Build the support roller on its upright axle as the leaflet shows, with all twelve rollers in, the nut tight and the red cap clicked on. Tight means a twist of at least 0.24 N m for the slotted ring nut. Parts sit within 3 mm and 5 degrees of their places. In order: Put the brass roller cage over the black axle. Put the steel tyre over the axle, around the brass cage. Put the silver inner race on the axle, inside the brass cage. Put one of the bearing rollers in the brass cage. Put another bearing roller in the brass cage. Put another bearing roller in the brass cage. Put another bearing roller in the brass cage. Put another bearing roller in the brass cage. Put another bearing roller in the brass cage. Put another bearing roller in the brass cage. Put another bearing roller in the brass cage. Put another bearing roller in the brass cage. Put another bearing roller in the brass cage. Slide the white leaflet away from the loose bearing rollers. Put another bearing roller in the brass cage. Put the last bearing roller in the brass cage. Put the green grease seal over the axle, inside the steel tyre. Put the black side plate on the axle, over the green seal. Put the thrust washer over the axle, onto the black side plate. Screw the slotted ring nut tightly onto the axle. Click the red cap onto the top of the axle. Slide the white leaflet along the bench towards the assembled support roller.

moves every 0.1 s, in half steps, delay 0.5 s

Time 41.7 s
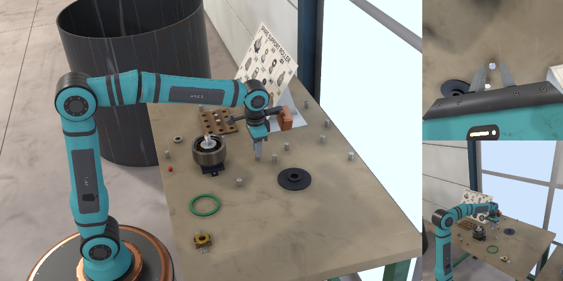C536 R517761579500600500479500598030

hold
hold
R497492501
R492470499
R482440498
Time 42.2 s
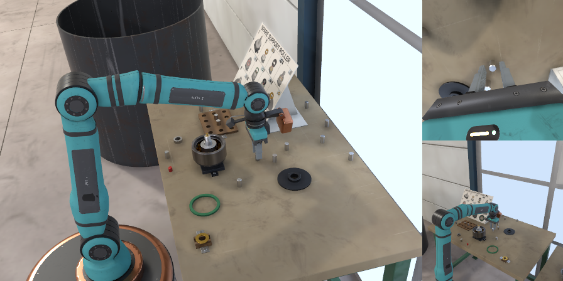C536 R517763579500600500479500598027

R460412495
R437394491
R419390490
R405392489
R394400488
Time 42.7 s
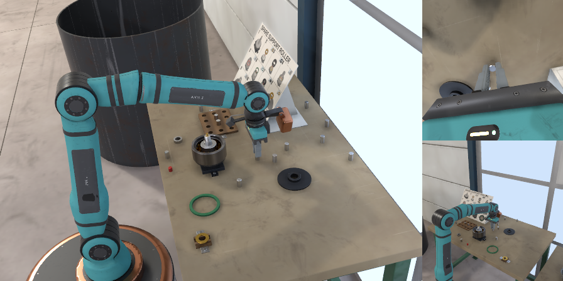C536 R517761579500600500479500598014

R389406486
R381414485
R377426484
R372446484
R377472484
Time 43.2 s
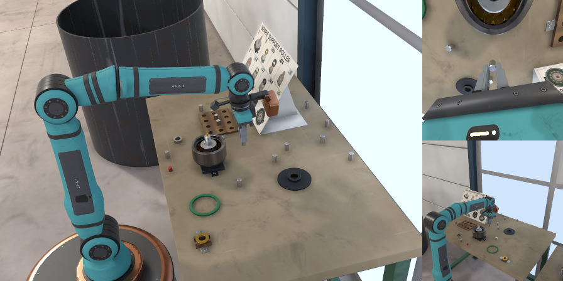C536 R504742577501600500479500598014

R399512487
R425546491
R455568495
R478568497
R490548499
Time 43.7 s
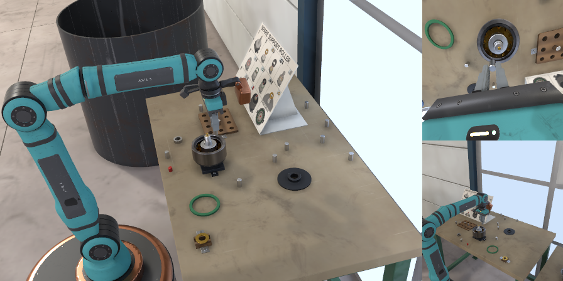C536 R481728574501600500479500598014

R496526499
hold
hold
hold
hold
